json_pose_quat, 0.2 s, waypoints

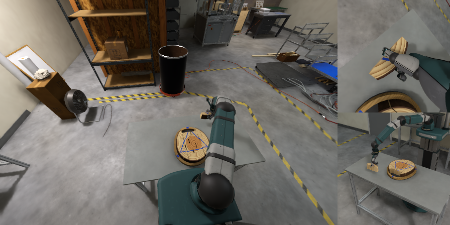R 638 -262 114, -4 60 -80, 5 -80 -60, 0, tips 83 74 81, 22 52 77, 5 42 80. Base. Camera 17 164 976, 65 -8 -76, -12 -99 0
{"arm": {"position": [0.638, -0.262, 0.114], "rotation": [0.317, -0.948, -0.030, 0.010], "gripper": 0.000, "thumb": [0.083, 0.074, 0.081], "index": [0.022, 0.052, 0.077], "middle": [0.005, 0.042, 0.080]}, "base": [0.000, 0.000, 0.000]}

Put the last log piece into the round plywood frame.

{"arm": {"rotation": [0.317, -0.948, -0.030, 0.009], "thumb": [0.075, 0.079, 0.082], "index": [0.022, 0.052, 0.076]}, "base": [0.005, 0.000, -0.037]}
